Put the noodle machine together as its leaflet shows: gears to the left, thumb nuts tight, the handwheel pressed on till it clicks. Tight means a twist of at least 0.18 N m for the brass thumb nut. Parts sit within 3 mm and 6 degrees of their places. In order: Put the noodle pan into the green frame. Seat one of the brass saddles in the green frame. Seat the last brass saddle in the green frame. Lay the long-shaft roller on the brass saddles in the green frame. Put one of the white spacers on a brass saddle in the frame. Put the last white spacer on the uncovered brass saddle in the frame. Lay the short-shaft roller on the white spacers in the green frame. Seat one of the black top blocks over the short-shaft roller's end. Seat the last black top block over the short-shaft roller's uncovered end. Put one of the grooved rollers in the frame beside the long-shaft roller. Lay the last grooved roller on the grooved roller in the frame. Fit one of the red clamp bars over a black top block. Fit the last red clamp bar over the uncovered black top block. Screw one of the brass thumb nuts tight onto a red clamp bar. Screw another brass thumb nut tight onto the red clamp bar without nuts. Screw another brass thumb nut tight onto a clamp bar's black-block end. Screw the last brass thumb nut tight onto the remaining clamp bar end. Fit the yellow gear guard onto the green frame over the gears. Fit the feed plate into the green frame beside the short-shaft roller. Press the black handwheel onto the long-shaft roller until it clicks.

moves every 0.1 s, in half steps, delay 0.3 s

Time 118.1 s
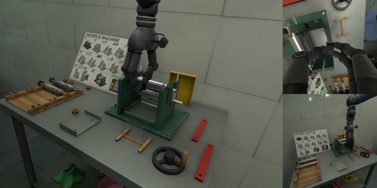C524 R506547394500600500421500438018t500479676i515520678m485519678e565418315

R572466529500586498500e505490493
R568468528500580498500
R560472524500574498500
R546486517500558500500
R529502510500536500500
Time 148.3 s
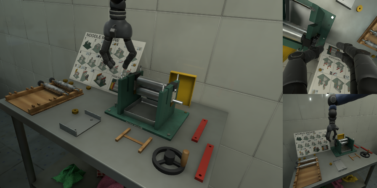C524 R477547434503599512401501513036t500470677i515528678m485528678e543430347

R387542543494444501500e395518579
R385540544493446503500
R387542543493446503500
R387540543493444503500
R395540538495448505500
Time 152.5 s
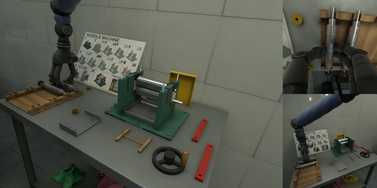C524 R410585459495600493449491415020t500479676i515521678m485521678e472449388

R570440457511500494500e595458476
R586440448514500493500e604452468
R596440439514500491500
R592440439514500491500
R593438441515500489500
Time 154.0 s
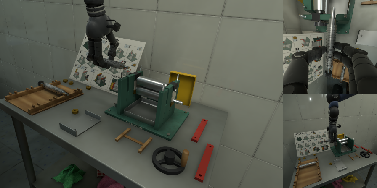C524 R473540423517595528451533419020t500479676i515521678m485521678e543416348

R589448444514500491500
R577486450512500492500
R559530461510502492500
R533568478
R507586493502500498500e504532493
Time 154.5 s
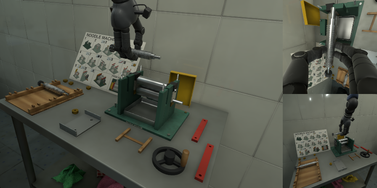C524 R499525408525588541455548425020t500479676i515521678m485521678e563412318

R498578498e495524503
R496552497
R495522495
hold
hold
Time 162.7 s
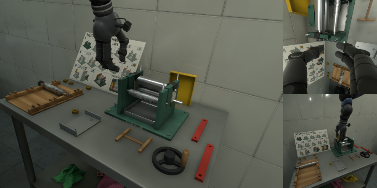C524 R482537410521591536453542423035t500470677i515528678m485528678e551416339

R397544547486500509500e423528570
R399542545488500510500
R397542545488500510500
R400546543488500508500
R399540545488500508500
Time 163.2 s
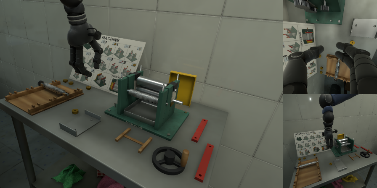C524 R451551424514597522450526417035t500470677i515528678m485528678e528423363

R399540545488500510500e409538547
R398542543488500510500e404540544
R404540542490500508500e405540538
R413534538491500506500e410536531
R433526529493500507500e428530522
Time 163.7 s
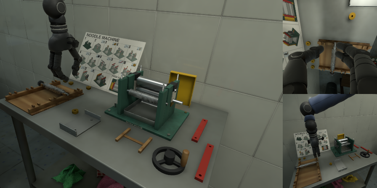C524 R423564437506599509448511415035t500470677i515528678m485528678e502433379

R453516519497500505500
R476508507500500502500
R492500500
hold
hold
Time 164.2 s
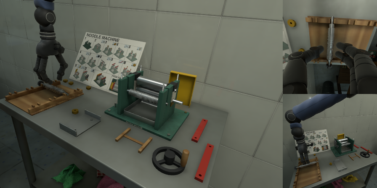C524 R403573446500600500448500415035t500470677i515528678m485528678e481441387

R501522496
R501548496
R501554496
R498540498
R498522498
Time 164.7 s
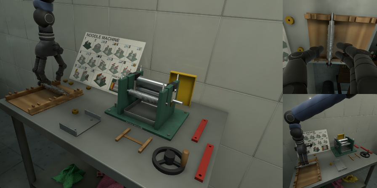C524 R402575446500600500448500415035t500470677i515528678m485528678e480443387

hold
hold
hold
Rt500504500i500495500m500496500
Rt500505500m500495500
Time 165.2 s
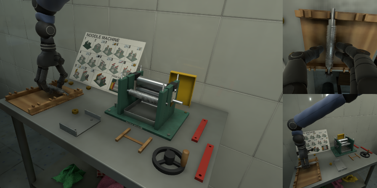C524 R402585446500600500448500415035t500470677i515528678m485528678e477449386

Rt500505500i500495500m500495500
Rt500505500i500495500m500495500
Rt500505500i500499500m500499500
Rt500502500
Rt500511496i500490497m500490497
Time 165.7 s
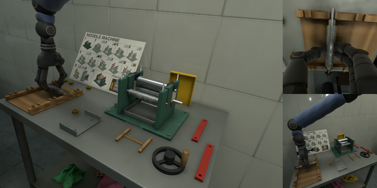C524 R402585446500600500448500415027t500475677i515524678m485524678e477449386

Rt500521491i500480493m500481493
Rt500530485i500473489m500474489
Ri500475489
Ri500474489
Rm500475490
hold
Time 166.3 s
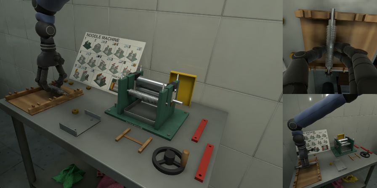C524 R402585446500600500448500415020t500479676i515522678m485522678e477449386

R498490498
R498468498
R498438498
R498404498
R505384497e526438505
R527384487500500500500e545432497
R556396474502500498500e571436483
R583426461505500497500e588456469
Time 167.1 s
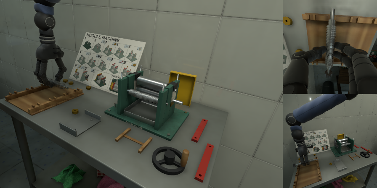C524 R402574446500600501448501415020t500479676i515521678m485522678e481443386

R603450455505500495500e598466456
R611464453505500495500e600474449
R611466453505500495500e599478442
R609466452507500495500e598474436
R609466452507500495500e595476431
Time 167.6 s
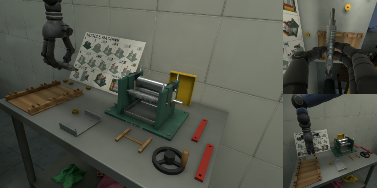C524 R420551439502600505448506415020t500479676i515521678m485522678e503427380

R610464450505500495500e594478425
R612468449505500495500e591478420
R613466453507500495500e591478412
R611464453507500495500e583480409
R611464453507500495500e581482402
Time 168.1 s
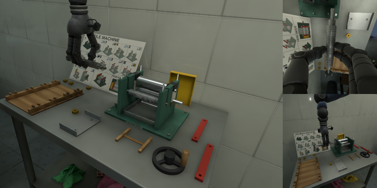C524 R448544428506599511448513415020t500479676i515522678m485522678e530420361

R607468452507500495500
R612466451507500495500
R607468452505500495500
R600476457505500495500e555492399
R585492464505500495500e541496414
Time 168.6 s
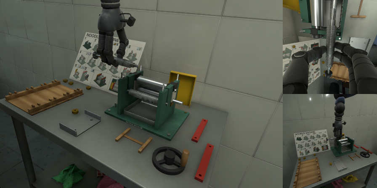C524 R483536414510598519449522417020t500479676i515522678m485522678e554415335

R552530476505500497500
R521564488
R505568495
R498550498
R495524497
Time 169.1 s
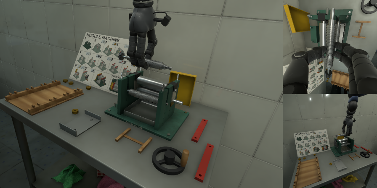C524 R507535404513596524450527418020t500479676i515522678m485522678e566415311

hold
hold
hold
hold
hold
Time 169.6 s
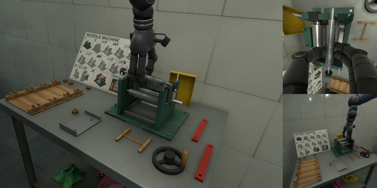C524 R509547404514596524450528418020t500479676i515522678m485522678e566420312

R498496500
hold
R496494499
hold
hold
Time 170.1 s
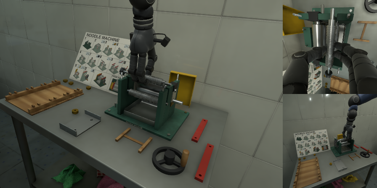C524 R508547404513596524450528418020t500479676i515522678m485522678e566420312

hold
R499494496
R497498493500502498500
R497500493
R497502495
R498504498
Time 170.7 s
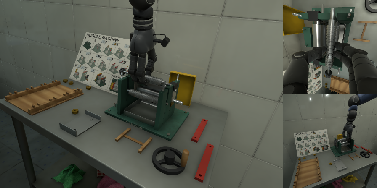C524 R508548404514596524450528418020t500479676i515522678m485522678e566420312

R498504498
R498504498
R496504497e497500504
R496504497e497500504
R498502500e498502502
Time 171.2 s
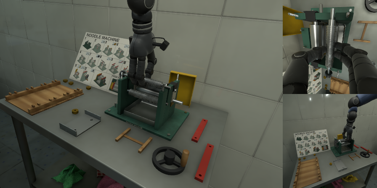C524 R508550404514596524450528418020t500479676i515522678m485522678e565421313

R498502498
hold
hold
hold
hold
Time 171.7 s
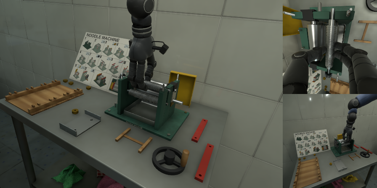C524 R508553404514596524450528418020t500479676i515522678m485522678e565421314

hold
R497492495
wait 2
R498492498
hold
R498496498
R498506498
R498518498
R498520498
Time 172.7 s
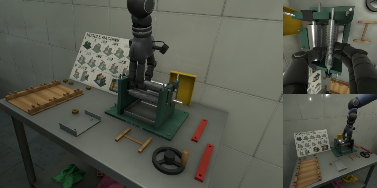C524 R508553403514596524450528418020t500479676i515522678m485522678e565421314

R496518497
R496508497
hold
hold
hold
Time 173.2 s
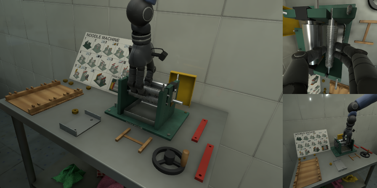C524 R508559403515596524450528418020t500479676i515522678m485522678e564423315

hold
R496494499
R496496499
R496500499
R498502498
R498500498
R498494498
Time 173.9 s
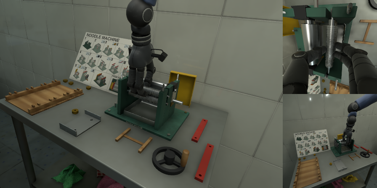C524 R508559404514596524450528418020t500479676i515522678m485522678e564424315

hold
hold
hold
hold
hold
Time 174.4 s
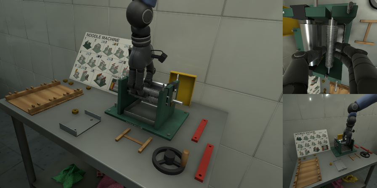C524 R508559404514596524450528418020t500479676i515522678m485522678e564424316

R496496499t500522491i500480492m500480493
Rt500508497i500493498m500493498
Rt500499500i500501500m500501500
Rt500498500i500502500m500502500
Rt500497500i500503500m500503500
R498498498t500497500i500503500m500503500
hold
Rt500498500m500501500
Rt500498500
hold
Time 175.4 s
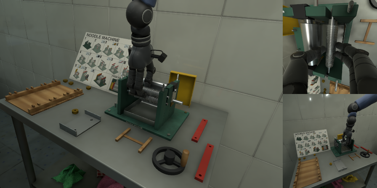C524 R508559404514596524450528418028t500475676i515525679m485526678e564424316

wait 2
R498476498
R498456498
R496454497
R496462499
R498478500
hold
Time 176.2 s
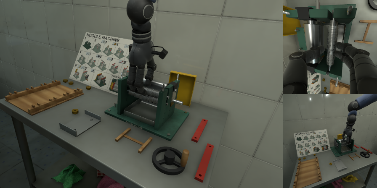C524 R508555404514596524450528418032t500473676i515527679m485527679e565423314

hold
R498496498500500498500
hold
hold
Rt500499501
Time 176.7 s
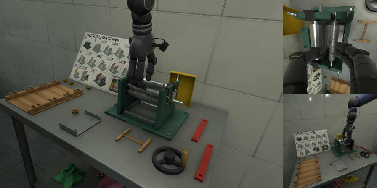C524 R508551404514596524450528418032t500473676i515527679m485527679e565421313

Rt500490504i500509503m500509503
Rt500470507i500528505m500528505
Rt500454503i500550502m500550502
Rt500451497i500551497m500551497
Rt500462494i500534495m500534495
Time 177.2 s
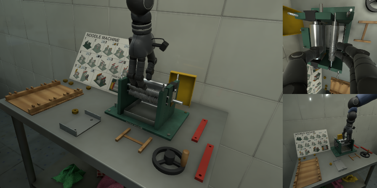C524 R508551404515596525450529418042t500467679i515532680m485532680e565421314

Rt500481495i500518495m500518495
Rt500492497
Rt500498499m500504499
R496492497t500503500i500497500m500496500
R498470498t500512500i500488500m500488500
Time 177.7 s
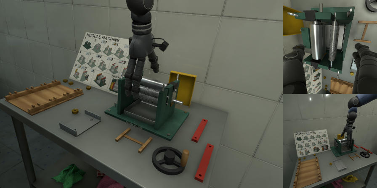C524 R508551404515596524450529418152t500409677i515588679m485588679e565421314

R501448494498496500500
R514446480495484497500t500510499i500490499m500490499
R531462459491470496500t500508499i500490499m500489499
R553486439487452495500t500507500i500489500m500488500e525484425
R568504424483438493500t500506500i500488500m500488500e530490410
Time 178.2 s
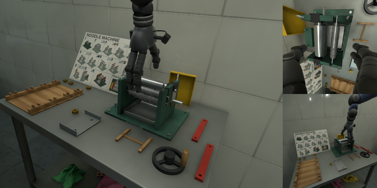C524 R509545404515596524451528418138t500418677i515579679m485579679e566419312

R576512417481432494500t500507500i500487500m500487500
R576514415480430496500t500507500i500488500m500488500
R576512415482428496500t500508500i500488500m500488500
R576512415484428497500t500509500i500488500m500488499
R574512417484430499500t500509500i500488495m500488494
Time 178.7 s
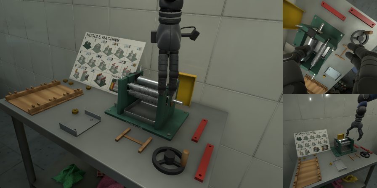C524 R526543385509598516503516401107t500431677i515560678m485560678e573416291

R574512417485432501500t500510500i500488490m500488489
R571520418487432502500t500510500i500487483m500487484
R569534422487436502500t500509500i500489487m500489488
R550562443491452502500t500511492i500490492m500490493
R531590465495470503500t500512487i500497498m500498498
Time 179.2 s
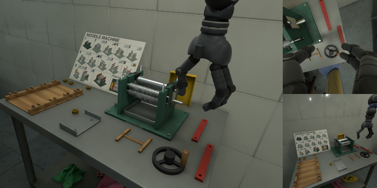C524 R547548362503600506564502423073t500444677i515540671m485540670e577417266

R514600482498484502500t500512484i500495500m500495500
R503596496t500512489i500496500m500497500
R496576497500500498500t500509494
R496550497t500507498e498508538
R496524497t500498503i500496499m500496499
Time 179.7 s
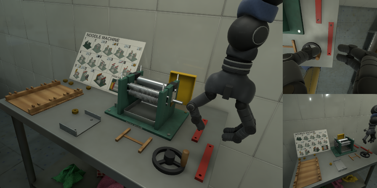C524 R558569350499600499586500449043t500463662i515529660m485529660e577419264

Rt500493502i500500499m500499500
Rt500502499i500501500
Rt500505498
Rm500501500
hold
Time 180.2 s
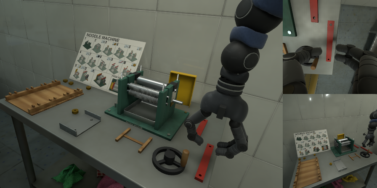C524 R558579350500600499586500448037t500466661i515525659m485525660e577421271

hold
R498496500
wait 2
R498518500
R500538500502500502500
R500550500
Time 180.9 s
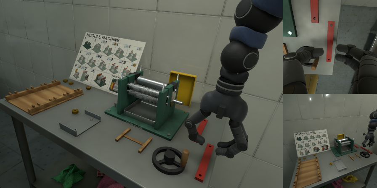C524 R558579351500600500586500448032t500472659i515527660m485526660e577421271

R500550500
R498542500502500500500
R498528498e496522509
R497512495e498518500
R497504495e499506506
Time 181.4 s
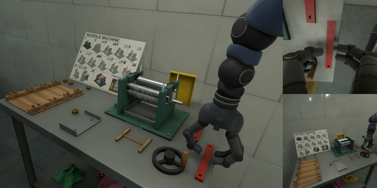C524 R558590351499600500586501448032t500472659i515527660m485526660e576424278

Re498504508
Rm500501501
Rm500501501
Rt500503500i500497501m500497501
Rt500505500i500496501m500496501
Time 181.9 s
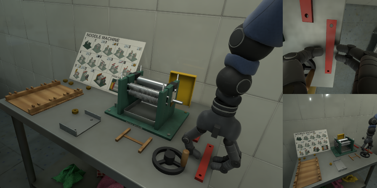C524 R558594351499600501586501448031t500472659i515526659m485526659e575426279

hold
Ri500496501m500496501
Rt500503500i500496501m500496501
Rt500498500i500496501m500496501
Rt500497500i500496501m500496501
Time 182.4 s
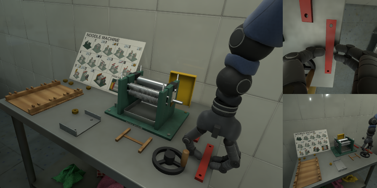C524 R558594351499600501586501448024t500476658i515523659m485523659e575426279

Rt500499500i500501501m500501501
Rt500508497i500496498m500496498
Rt500515493i500491495m500491495
Rt500519490i500486493m500486493
hold
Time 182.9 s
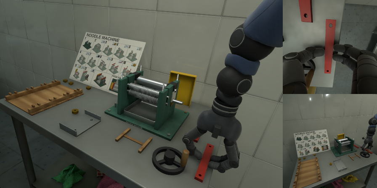C524 R558594351499600500586501448021t500475658i515518659m485518659e575426279

Ri500486494m500485494
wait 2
R496472499
R496440499
R495410505
R489394516
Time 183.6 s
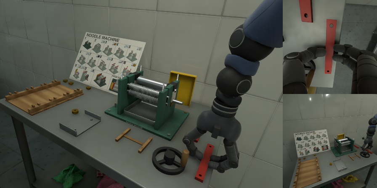C524 R558594351499600501586501448016t500480657i515518658m485518658e575426279

R475398544
R462414570500500502500
R454424587500500502500
R454426589
R452426588500500502500e491488567
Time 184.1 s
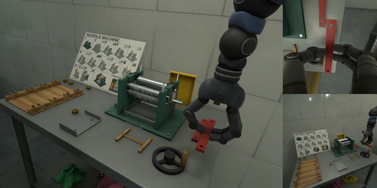C524 R554570358499600502586502448015t500479657i515517659m485517659e577421270

R453426584
R452422586502500500500
R451426584
R456434577
R463446564500500502500
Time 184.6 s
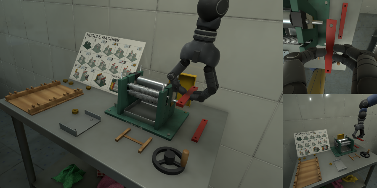C524 R542551382497600502585504448015t500479658i515517659m485517659e575418284

R475468546
R485494526
R492518511
R496528501
R496520497
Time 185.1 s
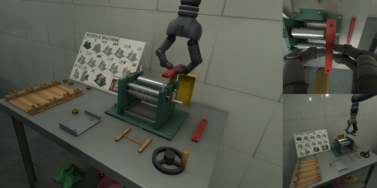C524 R533539399496600503585505448015t500479658i515517659m485517659e571416300

hold
hold
hold
hold
hold
